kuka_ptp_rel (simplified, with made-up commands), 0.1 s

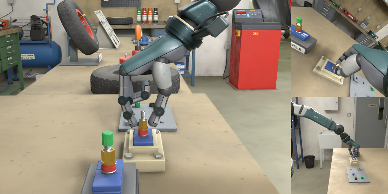R joints 17 16 103 23 11, 620 -148 64, 6 10 -99, 90 -43 1, 7, tips 11 31 124, 16 62 126, 7 44 63. Torso joints 486. Camera 787 335 240, -32 -91 -26, -94 34 -1

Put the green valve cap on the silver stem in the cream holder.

PTP_REL {A1 -0.30, A2 0.17, A3 -0.43, A4 0.44, A5 -4.17}
GRIP(7.7)
SET_thumb({thumb_x 1.0, thumb_y -0.3, thumb_z 0.5})
SET_middle({middle_x 0.0, middle_y -0.5, middle_z 2.6})
